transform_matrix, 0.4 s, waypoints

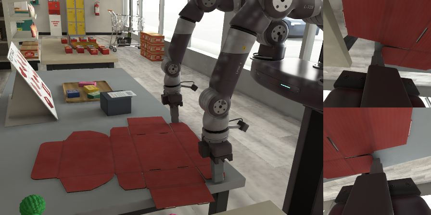R 427 -210 18, -14 -1 -99, 0 -100 1, 0. L 427 211 20, -15 1 -99, 0 -100 -1, 0. Base. Camera 762 841 472, -24 -91 -34, -97 24 4
right matrix: 0.990 -0.003 -0.139 0.427 -0.004 -1.000 -0.012 -0.210 -0.139 0.012 -0.990 0.018; gripper: 0.000
left matrix: 0.989 -0.005 -0.150 0.427 -0.004 -1.000 0.008 0.211 -0.150 -0.008 -0.989 0.020; gripper: 0.000
base: 0.000 0.000 0.000

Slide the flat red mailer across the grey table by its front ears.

right matrix: 0.992 -0.003 -0.125 0.434 -0.003 -1.000 -0.003 -0.218 -0.125 0.003 -0.992 0.026
left matrix: 0.991 -0.005 -0.136 0.435 -0.005 -1.000 -0.001 0.218 -0.136 0.002 -0.991 0.029
